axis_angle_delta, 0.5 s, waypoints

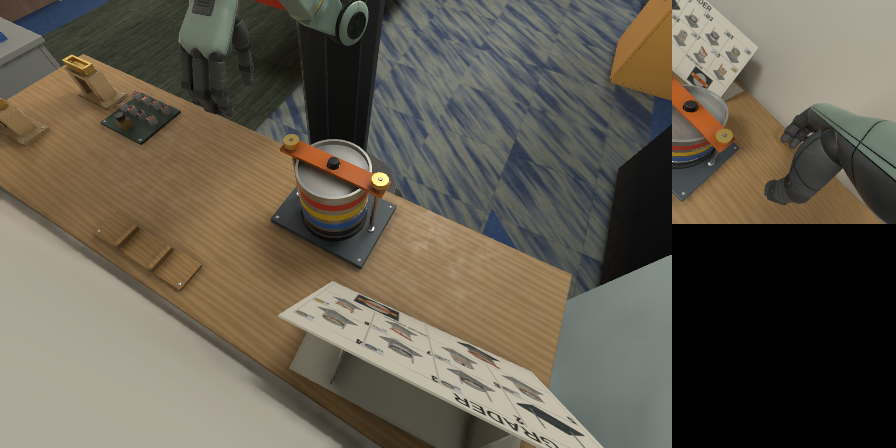R 339 -312 281, 0 0 -100, 85 -53 0, 70, tips 19 12 149, 27 101 150, 5 101 150, -16 101 146. Base. Camera 868 -249 656, -48 12 -87, 23 97 0

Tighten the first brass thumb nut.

done
